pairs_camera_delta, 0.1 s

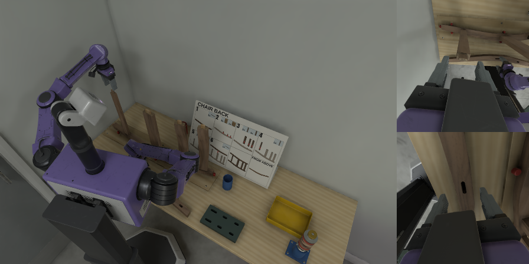R -337 220 1528, 3 66 75, 53 -65 55, 70. L -490 -262 1466, 3 65 76, 77 47 -43, 58. Base. Camera 1381, -3 -65 -76

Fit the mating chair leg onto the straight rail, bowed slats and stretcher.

R: position x=+0 y=-1 z=+0 rotation rx=-0.1 ry=+0.1 rz=+0.0 | L: rotation rx=-0.1 ry=+0.0 rz=+0.0 | base forward=+0 left=+0 turn_left=+0.0
